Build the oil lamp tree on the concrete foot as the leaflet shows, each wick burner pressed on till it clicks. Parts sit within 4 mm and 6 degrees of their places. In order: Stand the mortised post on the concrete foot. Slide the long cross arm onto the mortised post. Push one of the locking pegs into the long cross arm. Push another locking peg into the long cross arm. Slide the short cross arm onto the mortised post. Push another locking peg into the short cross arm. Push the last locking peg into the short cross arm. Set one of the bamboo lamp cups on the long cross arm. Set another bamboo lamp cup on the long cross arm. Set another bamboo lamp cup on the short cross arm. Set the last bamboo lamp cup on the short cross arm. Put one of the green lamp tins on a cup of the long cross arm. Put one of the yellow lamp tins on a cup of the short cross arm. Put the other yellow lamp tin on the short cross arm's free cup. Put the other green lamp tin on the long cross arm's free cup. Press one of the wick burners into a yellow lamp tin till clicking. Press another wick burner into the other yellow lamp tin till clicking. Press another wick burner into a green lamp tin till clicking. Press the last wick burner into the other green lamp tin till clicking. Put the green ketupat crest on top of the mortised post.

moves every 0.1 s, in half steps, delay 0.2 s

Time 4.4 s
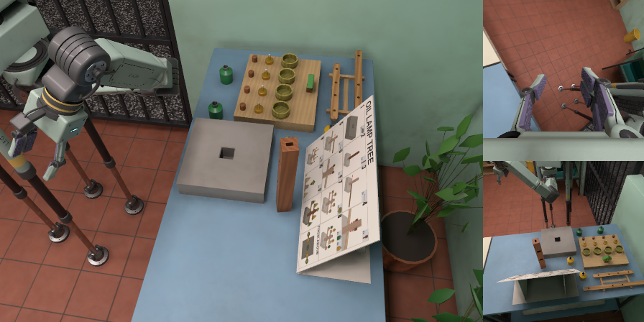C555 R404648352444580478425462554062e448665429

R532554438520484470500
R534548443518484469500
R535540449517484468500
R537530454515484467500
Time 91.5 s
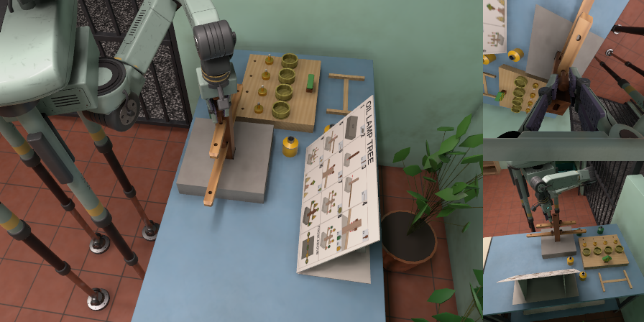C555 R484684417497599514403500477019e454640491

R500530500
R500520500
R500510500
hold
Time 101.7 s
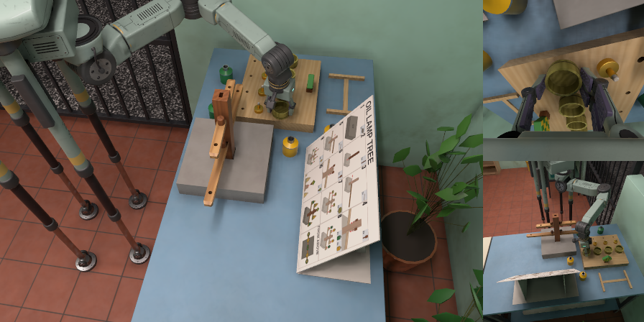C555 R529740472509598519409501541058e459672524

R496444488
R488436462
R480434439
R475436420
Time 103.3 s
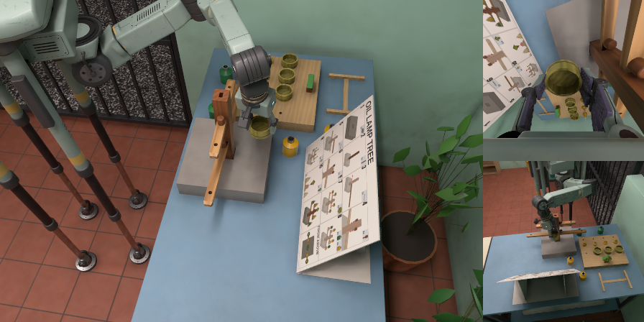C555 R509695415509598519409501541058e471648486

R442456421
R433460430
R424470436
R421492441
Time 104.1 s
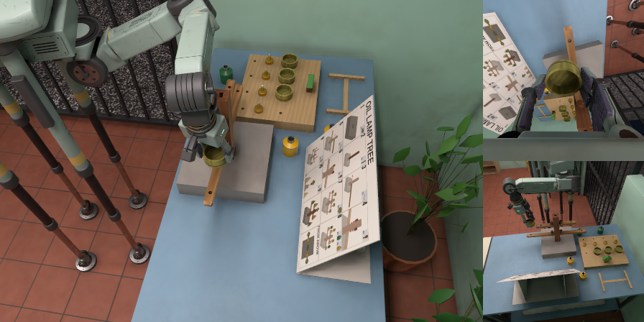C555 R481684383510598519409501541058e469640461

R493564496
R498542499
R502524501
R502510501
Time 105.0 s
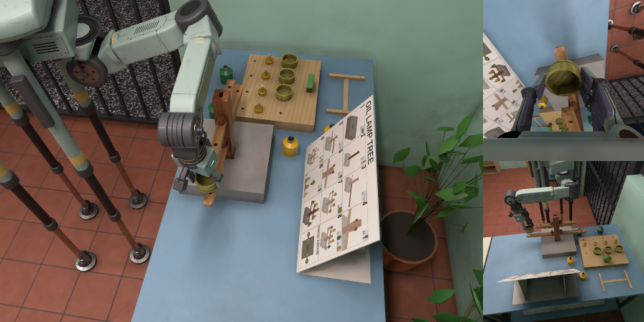C555 R476703380509598519409501541058e473648459

hold
R503512499
R503524499500498500500
R501528498
R501526498
R501528498
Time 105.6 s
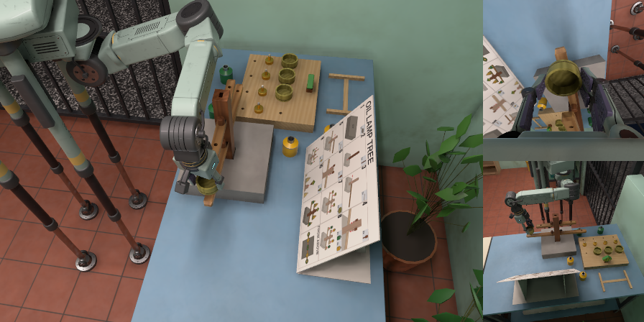C555 R476706380509598519408501540058e473649459

R500530500
R500526500
R500520500
R500510500
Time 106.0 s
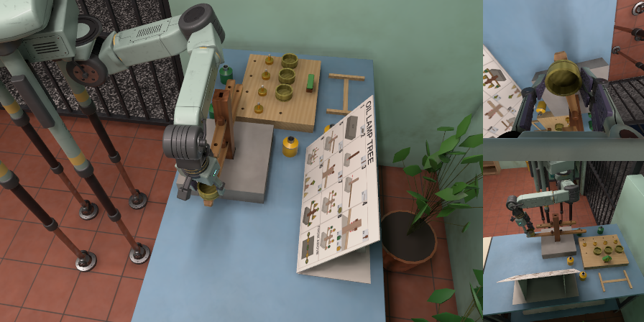C555 R476713380509598519408501540058e474652458

hold
hold
hold
hold
hold
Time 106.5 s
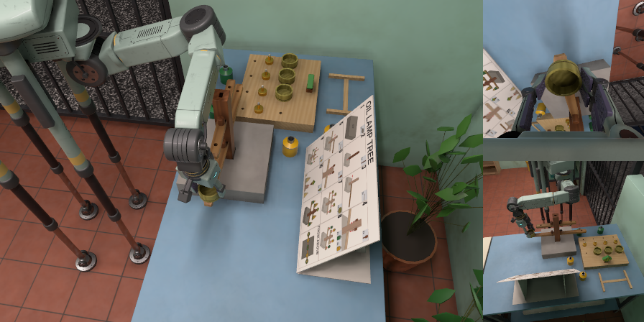C555 R476715380509598519408501540058e475653458

hold
R500500500500500500514
hold
hold
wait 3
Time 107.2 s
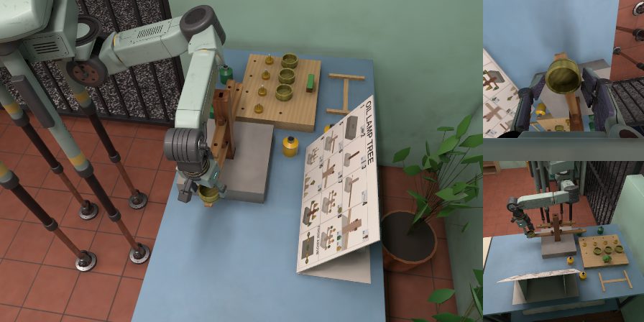C555 R476715380509598519408501540065e475653458

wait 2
R498486499
R498470496
R497456493
R499444495498502499504
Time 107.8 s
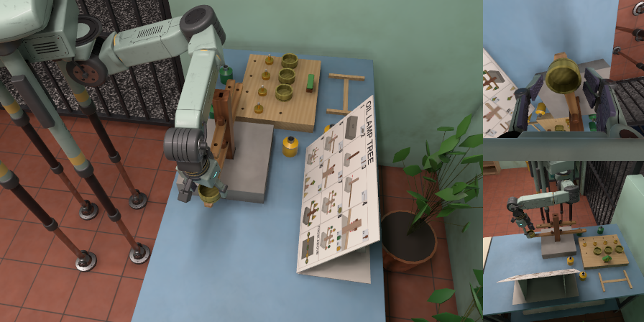C555 R476714379509598519408501540072e474653458

R506424501497504501500
R513410510496504502500
R528410524496504502500
R544414536497504501500
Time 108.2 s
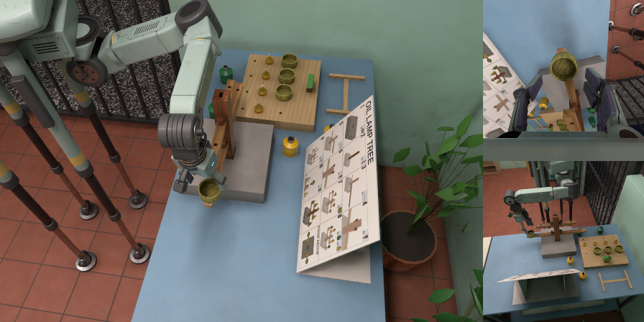C555 R476703379509598518409501541074e472647458

R557436548499504502500
R570458558498506503500
R574478567496506502500
R573494576497504501500
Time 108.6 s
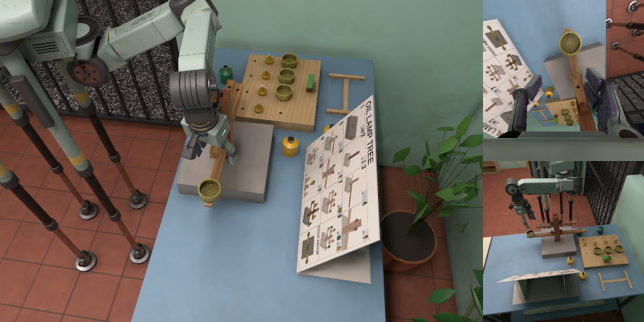C555 R484684385509599515410501544076e470641465

R565508583497504501500
R558518586497504501500
R552526589497506501500
R547528593496506502500
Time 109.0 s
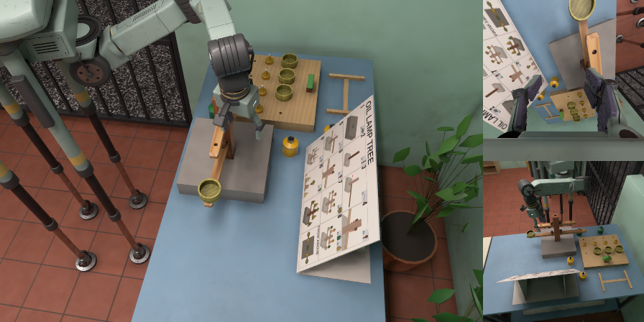C555 R499680400507599512412501547076e470643479

R541532595498504503500
R540536594499504502500
R536540591497504501500
R533542594496506502500
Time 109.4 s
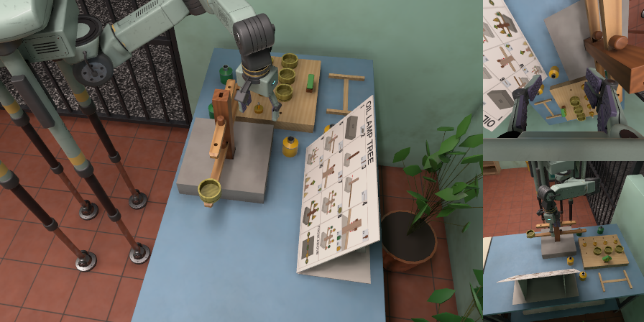C555 R511687423506599509414500551076e469649496

R531540593498506503500
R528542594498504503500e469512560
R526544593496504502500e466506557
R526544593497504501500
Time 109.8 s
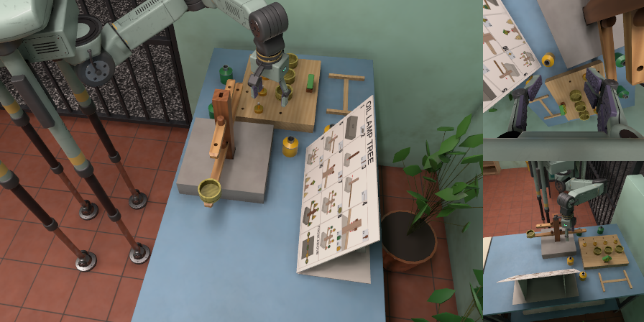C555 R519696444504600506416500555076e464656511

R526546593497506501500
R526546593498506503500
R527546591498504503500
R527552591497504501500
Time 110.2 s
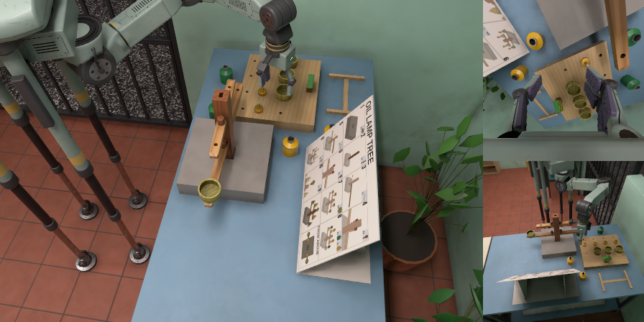C555 R524705464503600503418501558076e457660523

R524556584497504501500
R521558578498504503500
R515556553499504502500
R509552531500504500500
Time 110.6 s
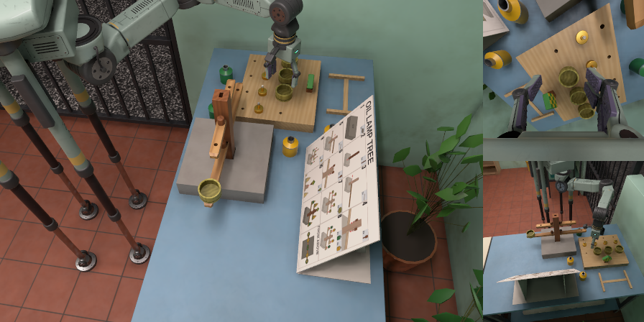C555 R530717484501600501420501560076e453668530

R503536514
R501522503
hold
hold
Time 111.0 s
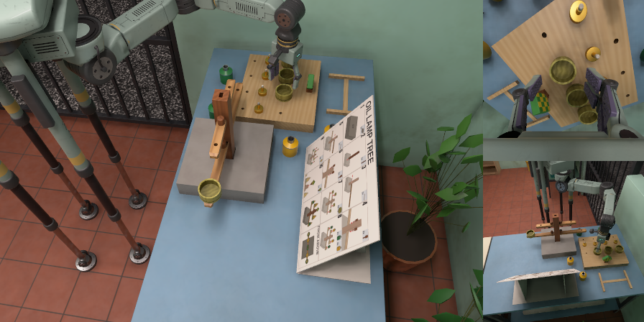C555 R532728492500600500422500562076e452673533

R500500500
hold
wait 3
R500514500
R503530499
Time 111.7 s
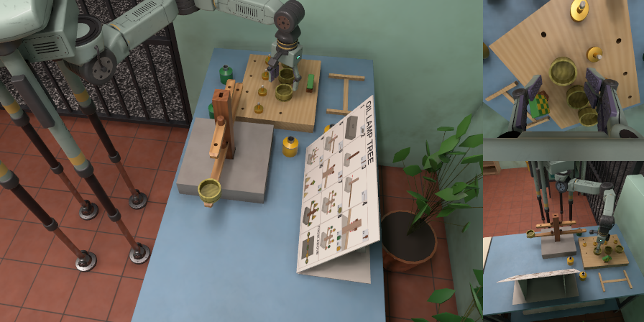C555 R532729492500600500422500562076e452674533

R503544499
R500550500
R500542500
R500524500
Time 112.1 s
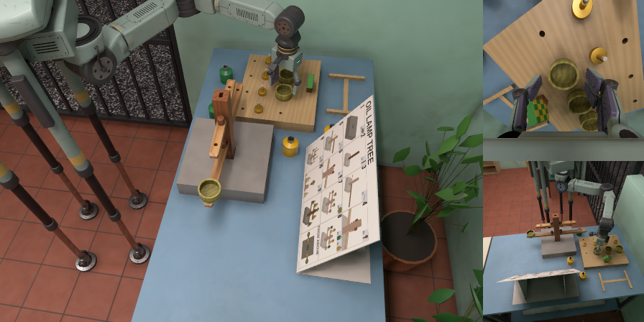C555 R532733492500600500422500562076e452677533

R500510500
hold
hold
R500500500498500499480
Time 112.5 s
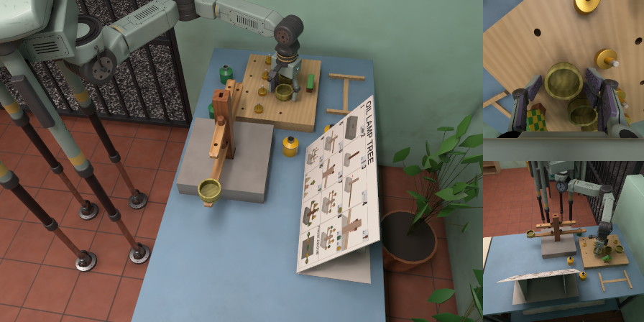C555 R532741492500600500422500562076e452680533

hold
hold
hold
hold
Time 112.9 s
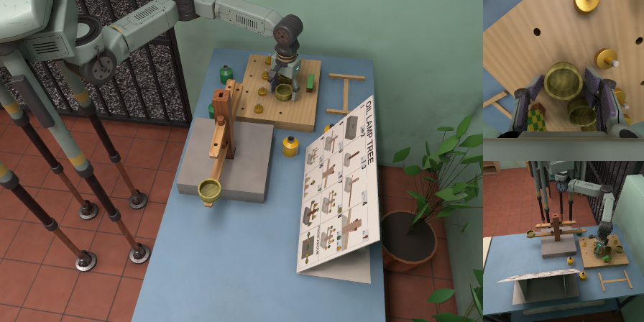C555 R532741492500600499422501562069e452680533

hold
hold
hold
R500488500
R500472500
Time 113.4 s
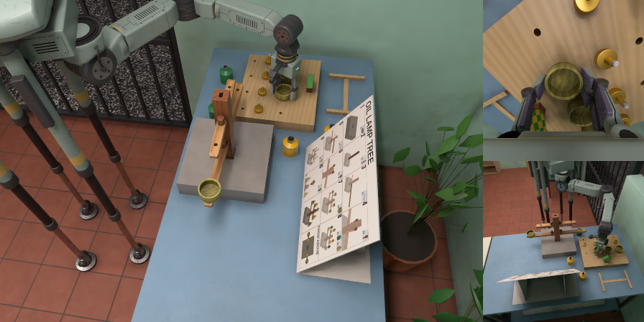C555 R532741492500600499422501562058e452680533

R498456499
R493444496
R475434487502498501500
R455428478
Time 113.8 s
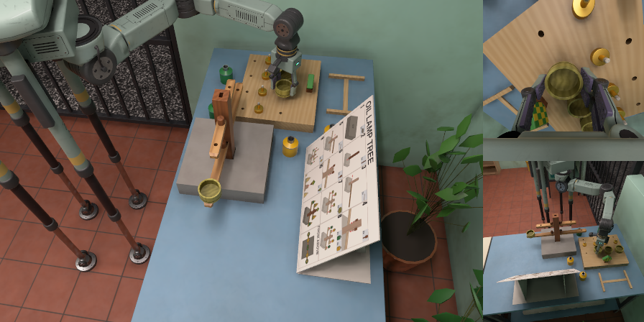C555 R532734492501600499422501562058e451677533

R439430470
R431436468
R424442464502500501500e471474518
R422444463
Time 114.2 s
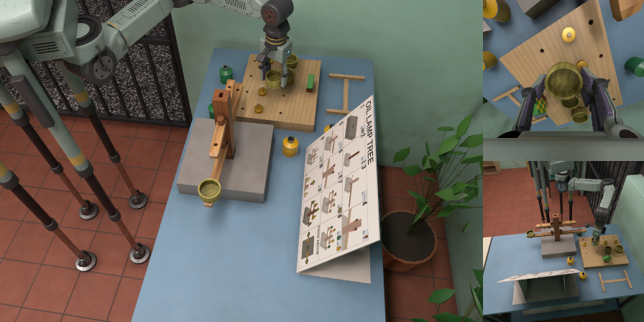C555 R522719486501600500421500562058e447669536

R422446463
R424448464
R433458467
R450472475500500500500
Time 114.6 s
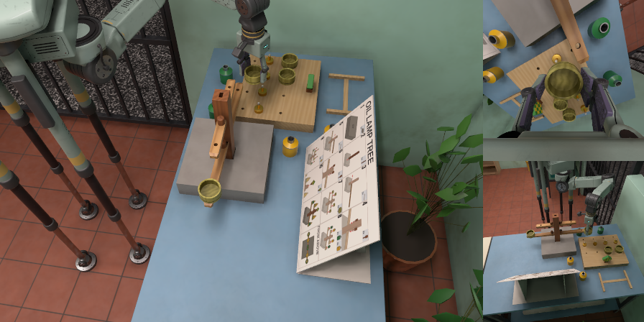C555 R505707478501600501421500562058e441663539

R465486481
R477496488
R489506496
R498512499
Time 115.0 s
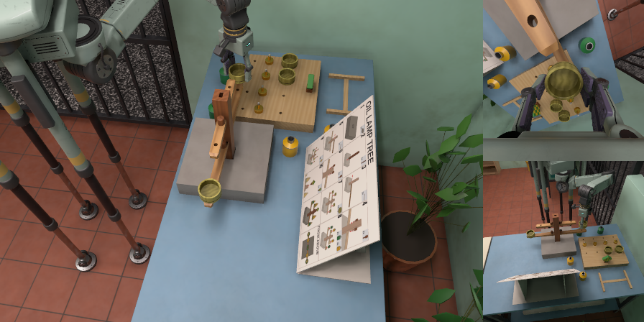C555 R495701473502600502421500562058e437658540

hold
R500504500
hold
hold
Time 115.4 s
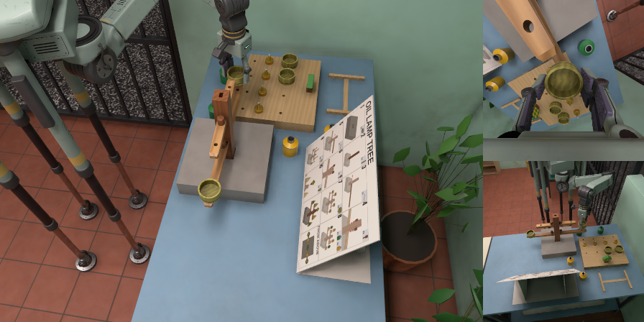C555 R494703473501600501421500562058e437659541

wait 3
R499512497502502501500
R499524497
R500526500
R499524502
R500528500
